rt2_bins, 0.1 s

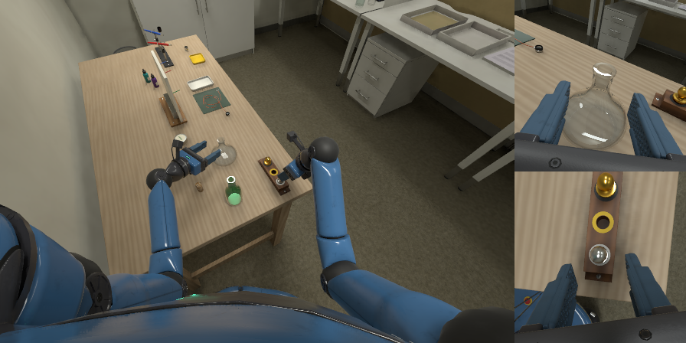R 543 -47 113, 27 32 -91, 77 -64 0, 52. L 611 246 115, 84 -48 -26, -50 -87 0, 62. Camera 101 8 764, 55 7 -83, 12 -99 0

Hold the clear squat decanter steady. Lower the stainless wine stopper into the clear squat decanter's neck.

0 128 128 128 128 128 128 114 128 128 128 128 128 128 87
